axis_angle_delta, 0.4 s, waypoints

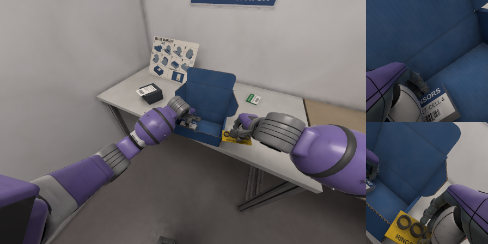R 463 -132 998, 14 0 -99, 99 0 14, 24, tips 14 26 124, 23 65 125, 6 65 125, -10 43 56. L 579 76 883, 0 0 -100, -99 16 0, 50, tips 15 -13 124, 24 -78 125, 6 -78 126, -10 -43 56. Base. Head 12 47. Camera 132 17 1381, 67 14 -73, 21 -98 0

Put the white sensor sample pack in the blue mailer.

right position: 0.0 0.0 0.0; gripper: 0.9; thumb: 0.1 1.6 -0.5; index: -0.1 -0.9 -0.3; middle: -0.1 -0.6 -0.2; ring: 0.0 0.0 0.0
left position: 0.0 0.0 0.0; gripper: 5.8; thumb: 0.0 0.5 0.0; index: 0.0 -0.5 0.0; middle: 0.0 -0.5 0.0; ring: 0.0 0.1 0.1
base: 0.0 0.0 0.0
